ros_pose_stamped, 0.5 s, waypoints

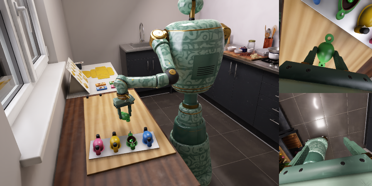R 434 -279 104, 0 0 -100, 0 -100 0, 110. L -204 549 100, 0 0 -100, -20 98 0, 51. Base. Camera -1223 703 695, 89 -22 -40, -27 -96 -6
right_pose: {position: {x: 0.4340, y: -0.2789, z: 0.1036}, orientation: {x: -1.000, y: 0.000, z: 0.000, w: 0.000}}
right_gripper: {position: 0.1100}
left_pose: {position: {x: -0.2039, y: 0.5487, z: 0.1001}, orientation: {x: 0.101, y: -0.995, z: 0.002, w: 0.001}}
left_gripper: {position: 0.0513}
base: {forward: 0.0000, left: 0.0000, turn_left: 0.000}

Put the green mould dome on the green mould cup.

right_pose: {position: {x: 0.4344, y: -0.2790, z: 0.1039}, orientation: {x: -1.000, y: 0.000, z: 0.000, w: 0.000}}
left_pose: {position: {x: -0.3560, y: 0.5524, z: 0.0917}, orientation: {x: -0.030, y: -1.000, z: -0.001, w: 0.005}}
left_gripper: {position: 0.0474}
base: {forward: 0.0001, left: 0.0000, turn_left: 0.000}
